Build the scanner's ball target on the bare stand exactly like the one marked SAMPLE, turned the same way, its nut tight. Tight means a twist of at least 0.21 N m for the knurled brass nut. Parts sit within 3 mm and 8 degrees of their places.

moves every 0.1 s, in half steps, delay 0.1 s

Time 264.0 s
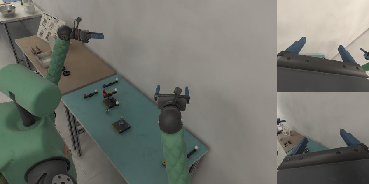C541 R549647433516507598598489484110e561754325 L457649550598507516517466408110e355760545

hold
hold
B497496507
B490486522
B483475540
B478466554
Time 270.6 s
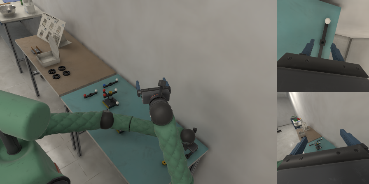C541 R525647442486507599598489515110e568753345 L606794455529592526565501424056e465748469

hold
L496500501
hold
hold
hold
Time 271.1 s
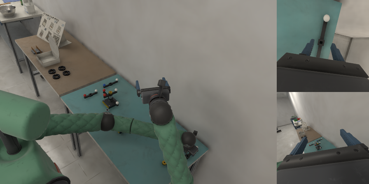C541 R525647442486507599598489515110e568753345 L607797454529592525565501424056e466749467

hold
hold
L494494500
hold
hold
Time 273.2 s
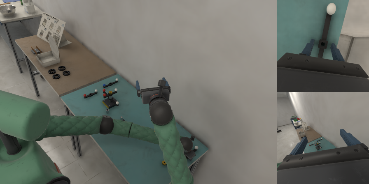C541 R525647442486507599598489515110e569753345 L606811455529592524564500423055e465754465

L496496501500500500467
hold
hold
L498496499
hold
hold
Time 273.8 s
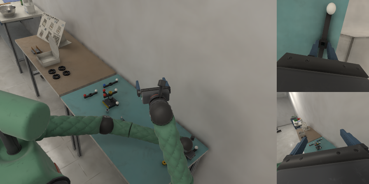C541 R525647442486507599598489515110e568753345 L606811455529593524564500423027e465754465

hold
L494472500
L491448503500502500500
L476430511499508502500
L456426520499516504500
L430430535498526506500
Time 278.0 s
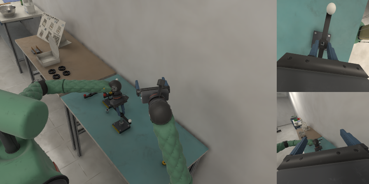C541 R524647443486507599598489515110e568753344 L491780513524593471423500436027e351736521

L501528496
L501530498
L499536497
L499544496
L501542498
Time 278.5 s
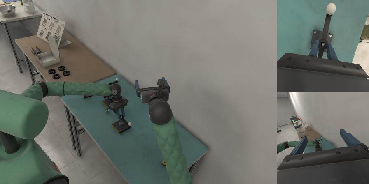C541 R524647443486507599598489515110e568753344 L491789513524593471423500436027e351739520

L501538496
L499530496
L499518496
L501506498
hold
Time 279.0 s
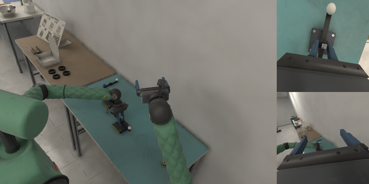C541 R524647443486507599598489515110e568753344 L491798513524593471423500436027e351743518

hold
hold
L499498496500500500529
hold
hold
hold
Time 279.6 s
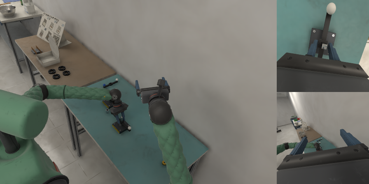C541 R524647443486507599598489515110e568753344 L491799513524592471423500436046e351743518

hold
hold
L501484498
L498464499501496503500
L494448506501488503500
L484440516503478505500
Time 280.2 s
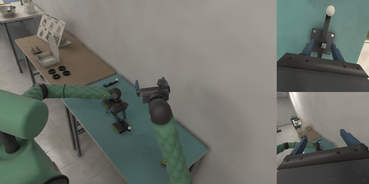C541 R524647443486507599598489515110e568753344 L491795513524593472425499434056e351742519

L475444528503464509500
L465452539505448512500
L460464546505438512500
L457472549505434512500
L457480549505432510500
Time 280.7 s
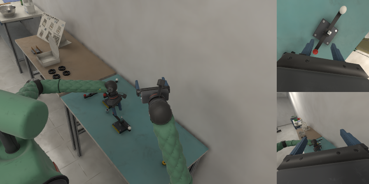C541 R524647443486507599598489515110e568753344 L483783523525596485458497410056e344735520

L457486549506432506500
L458492548505432504500
L457498549506432500500
L455506551505430497500
L455512549506432495500
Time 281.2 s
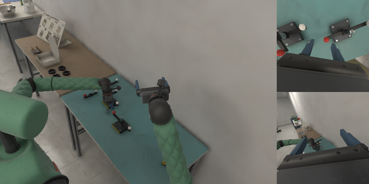C541 R524647443486507599598489515110e568753344 L472782537525597504517500402056e333731519

L457518549506434494500
L461526544505440491500
L468534536505450491500e486510491
L475540526504462493500e494512494
L487536515504478495500
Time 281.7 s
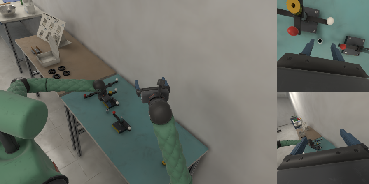C541 R524647443486507599598489515110e568753344 L461790549524594522567500425056e323731516

L494530505501490498500
L499516497
hold
hold
hold
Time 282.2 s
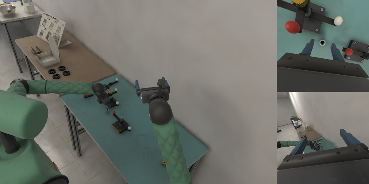C541 R524647443486507599598489515110e568753344 L461795550524594523570500428056e323733515

L501496498
L501498498
L501510498
L501524496
L502540494
L500546494503500499500
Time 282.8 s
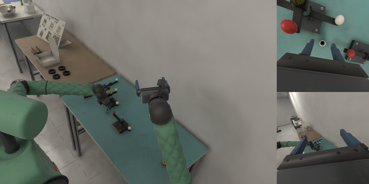C541 R524647443486507599598489515110e568753344 L461799550524594523570500428056e323734515

L499544496
L499536496
L499526496
L499516496
L501506496
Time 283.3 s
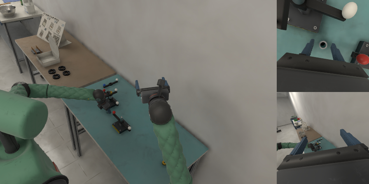C541 R524647443486507599598489515110e568753344 L461809549525594524570500428056e324738513

hold
hold
L501496498500498500460
L501496498500498500460
L501496498500500500460
L499496497500500500460
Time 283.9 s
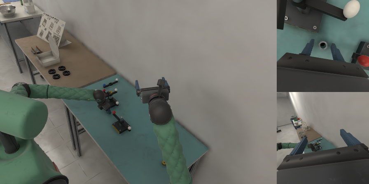C541 R524647443486507599598489515110e568753344 L461810549525594524570500429051e324739513

L499496497500500500471
hold
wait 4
L499474496
L501450496
L504424493
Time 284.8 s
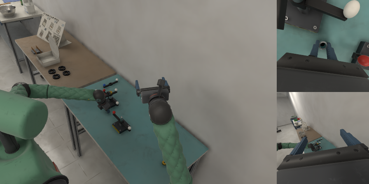C541 R524647443486507599598489515110e568753344 L461809549525594524570500429025e324738513

L509416486
L521408473
L534410458e536488518
L550416440
L561424427
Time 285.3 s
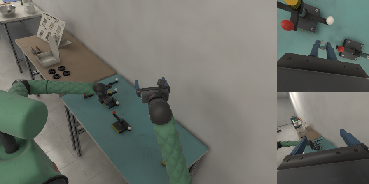C541 R524647443486507599598489515110e568753344 L466786543525594524570500429025e328732517

L571440415
L572452411500502500500
L572470410
L567486420
L555500433
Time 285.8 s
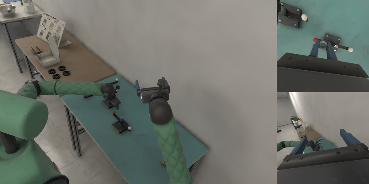C541 R524647443486507599598489515110e568753344 L482775524525594524570500428025e343737519

L539510449
L519514472
L509512486
hold
hold
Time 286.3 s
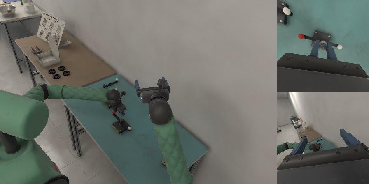C541 R524647443486507599598489515110e568753345 L491777514525594524570500428025e354742519

hold
hold
L501506496
L501514496
L499522497
L499524497
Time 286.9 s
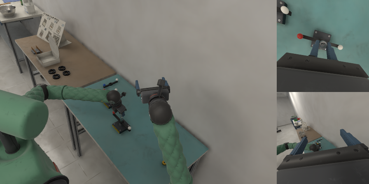C541 R524647443486507599598489515110e568753345 L491780514525594524570500428025e354743518

L499532497e506510495
L499536496
L499542497
L501544496
L501534496
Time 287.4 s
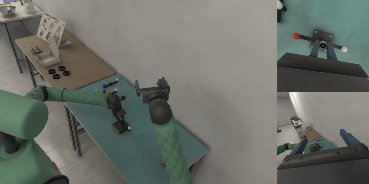C541 R524647443486507599598489515110e568753344 L491789514525594524570500428025e352746517

L501520498
L499508497
L499500496
hold
hold
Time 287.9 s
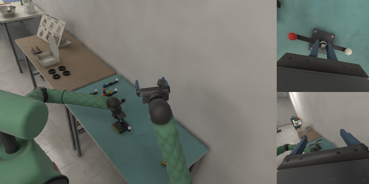C541 R524647443486507599598489515110e568753344 L491794514525594524570500428025e352748516

L501498498499500502531
hold
hold
L499498496
hold
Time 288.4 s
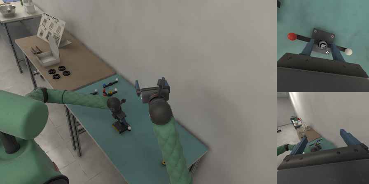C541 R524647443486507599598489515110e568753344 L491794514524594524570500428056e353748516

hold
L501492498
L501474498
L499452497
L496430499
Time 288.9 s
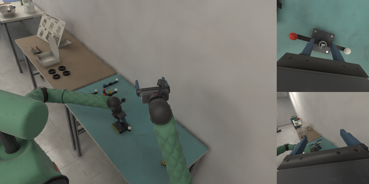C541 R524647443486507599598489515110e568753344 L491791514524594524570500428056e353747516

L491420503
L472430516
L451452531500502500500
L428476549
L412496560e413462498
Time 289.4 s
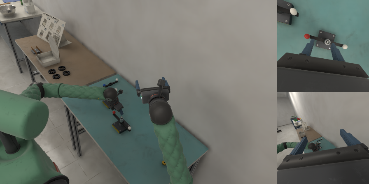C541 R524647443486507599598489515110e568753345 L484776519525594524569500428056e347740519

L401508569501502498500
L399512573
L405512575500502500500
L408512580
L413512584502502501500
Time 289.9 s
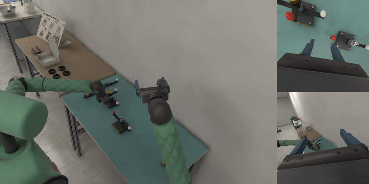C541 R524647443486507599598488515110e568753344 L460779538526594523568499427056e321729516

L415514589
L416514593500502500500
L419512596500502500500e462470488
L426512601e475478492
L435512601503502499500e489488496
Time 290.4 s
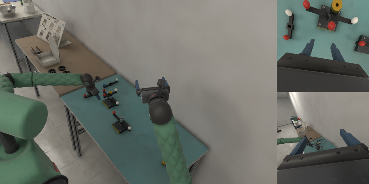C541 R524647443486507599598489515110e568753344 L438784562526594523566500425056e305718511

L435514605
L439512607502502501500
L445516602502502501500
L453522588
L464528568503502499500
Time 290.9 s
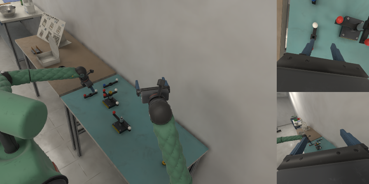C541 R524647443486507599598489515110e568753344 L423789589527594523565500424056e301716510

L475530547
L489528522
L496520505
L499510497
hold
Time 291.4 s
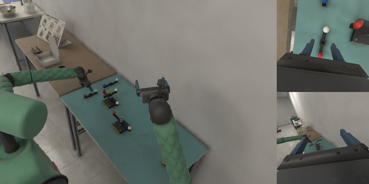C541 R524647443486507599598489515110e568754344 L418796598528593523564500424056e303719510

L501496498
hold
L501498498
L502510494
L503526490
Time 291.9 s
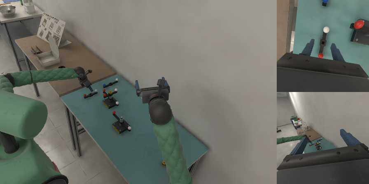C541 R524647443486507599598489515110e568753344 L418797599528593524565500424056e304719510

L503540490
L502546492
L502546494
L499536496
L499524496
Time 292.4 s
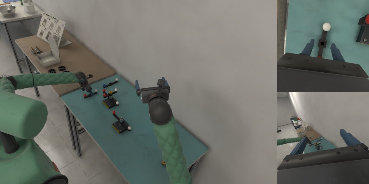C541 R524647443486507599598489515110e568753344 L419808597527593523565500424056e306723510

L499512496500500500500
hold
L499500497
L501498498500500500460
L501498498500500500460
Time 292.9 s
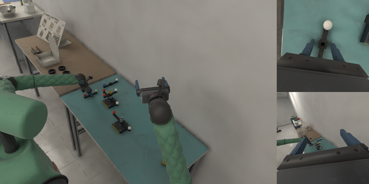C541 R524647443486507599598489515110e568753344 L419811597527593523565500424056e306725510

L501496498500500500460
L499496496500500500465
hold
hold
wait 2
L499472497
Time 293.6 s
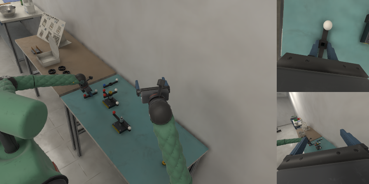C541 R524647443486507599598489515110e568753344 L419812597528593523564500424027e306725510

L501446498
L501420496
L505408491
L514402481
L527408467e506480508
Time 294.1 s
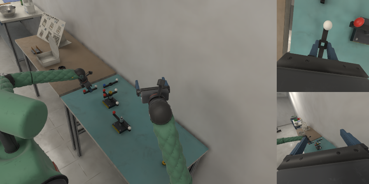C541 R524647443486507599598489515110e568753344 L420796596528593523564500424027e304720510

L544422447
L560428429
L571436415
L577440409
L580448406
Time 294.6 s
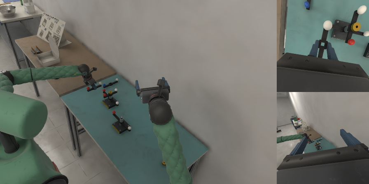C541 R524647443486507599598489515110e568754344 L433778581527593523565500424027e304715511

L580452406
L581458404
L581468404e562528522
L583478402
L584484399
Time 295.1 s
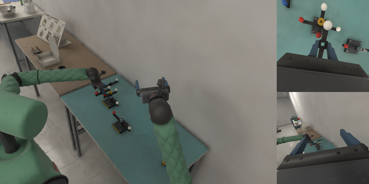C541 R524647443486507599598489515110e568753344 L454768557527593523565500424027e314720515

L582496400
L584502399
L581512402
L582518400e597546512
L578526405
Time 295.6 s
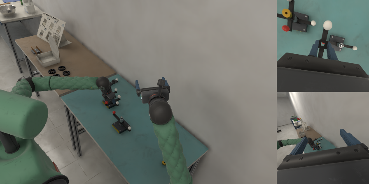C541 R524647443486507599598489515110e568753344 L475770532527593523565500424027e332730519

L571528413
L558532430
L541528450
L522522471
L507512485
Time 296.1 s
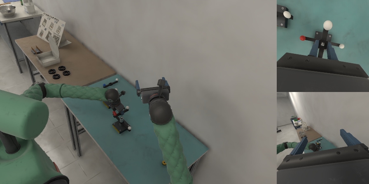C541 R524647443486507599598489515110e568753345 L491778514527593523565500424027e350740519

L500504494
hold
hold
hold
L501504498
L501512498
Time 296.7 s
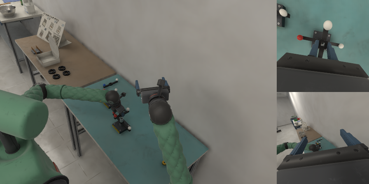C541 R524647443486507599598489515110e568753345 L491779514527593523564500424027e352742519

L501522498
L501524498
L499526496
L499522496
L499516496
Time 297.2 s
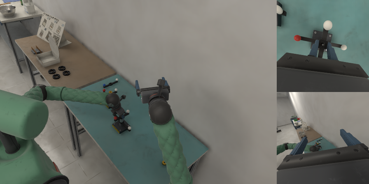C541 R524647443486507599598489515110e568753345 L491786514527593523564500424027e351744518

L501510498
hold
hold
L501498498500500500529
hold
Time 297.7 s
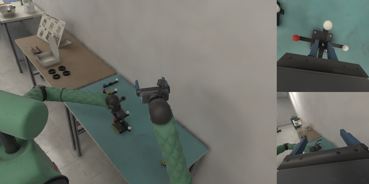C541 R524647443486507599598489515110e568753345 L491788514528593523564500424027e351745517

hold
hold
L499494496
L499474496
L501452496500498500500
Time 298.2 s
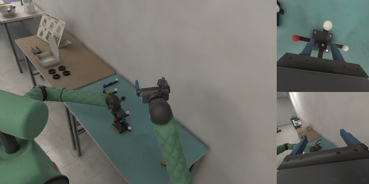C541 R524647443486507599598489515110e568753345 L491788514527593523564500424056e351745517

L510438488498496499500
L520442475496492501500
L541456456491484501500
L559476439489476503500e597520497
L575500423487472502500
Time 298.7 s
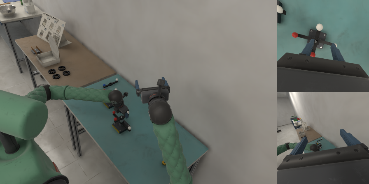C541 R524647443486507599598489515110e568753344 L497776508525594521571497429056e358743519

L586510414485468502500
L590516409484464503500
L587516410486464504500
L587514410486464504500
L587516410486464504500
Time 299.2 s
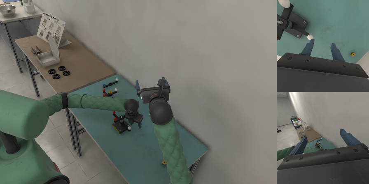C541 R524647443486507599598489515110e568753345 L519780487517597515589491454056e388754513

L587516410488464505500e620510458
L587516410488464505500e620496460
L586514414488464505500e614492458
L584516413488464505500e612488456
L584514413490464505500e610492444
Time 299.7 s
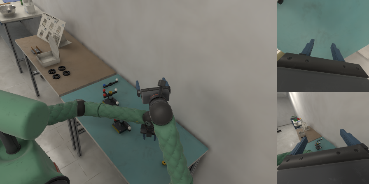C541 R525647442486507599598489515110e568753345 L542784464509599507599492486056e418757501

L583514415489464507500
L576522417491466508500
L569526427492468506500e587490443
L553532443495476503500e565484460
L536532465497484501500e544494468
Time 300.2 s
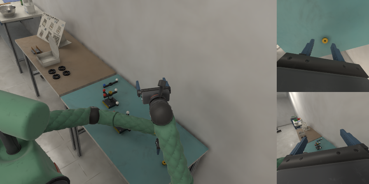C541 R525647442486507599598489515110e568753345 L562791443501600501599499517056e443757486

L514530481497492501500
L502522494
L498510499
hold
hold
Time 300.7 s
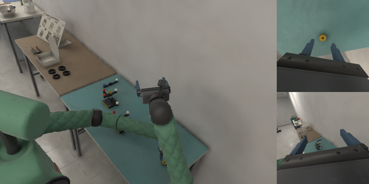C541 R524647442486507599598489515110e568753345 L566797440499600500598501522056e447757482

hold
hold
hold
L495496503
L492496504
hold
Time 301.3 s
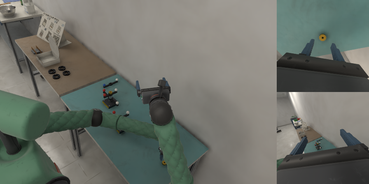C541 R525647442486507599598489515110e568753345 L566797440500600500598500522056e447757482

hold
hold
L496512499
L496526499
L496542499
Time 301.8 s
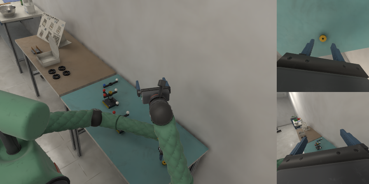C541 R525647442486507599598489515110e568753345 L565799440499600500598501522056e447757482

L498546499
L498546499
L498536499
L496524499
L496514499
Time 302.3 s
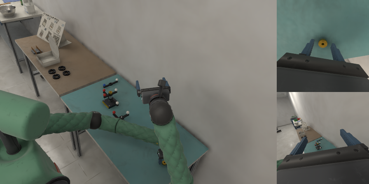C541 R525647442486507599598489515110e568753345 L565810440499600500598501522056e446761480

L498506499
hold
hold
L497496501501500498460
L497496501501500498460
